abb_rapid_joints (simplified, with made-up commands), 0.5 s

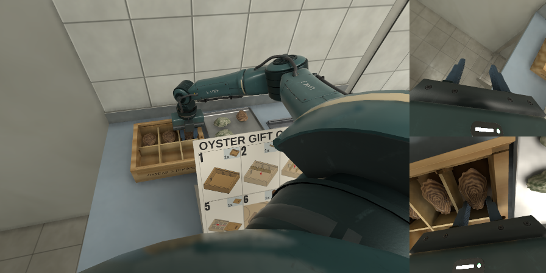R joints 74 50 -99 73 -94 67 54, 515 -356 34, 0 0 -100, -50 -87 0, 36. L joints 93 62 -103 125 -126 62 64, 483 218 205, 57 -10 -82, -16 -99 1, 56. Torso joints 496. Base. Head -42 46. Camera 89 -54 575, 52 -47 -72, -67 -74 0
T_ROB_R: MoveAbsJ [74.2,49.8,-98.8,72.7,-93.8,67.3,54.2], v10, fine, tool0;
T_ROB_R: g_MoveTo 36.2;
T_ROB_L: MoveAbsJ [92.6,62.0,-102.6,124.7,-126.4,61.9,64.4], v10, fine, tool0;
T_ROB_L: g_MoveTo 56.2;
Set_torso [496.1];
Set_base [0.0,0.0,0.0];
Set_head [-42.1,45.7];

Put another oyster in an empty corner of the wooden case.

T_ROB_R: MoveAbsJ [73.6,49.3,-98.9,71.9,-93.8,66.7,53.9], v20, fine, tool0;
T_ROB_R: g_MoveTo 46.2;
Set_base [-0.2,0.1,0.0];
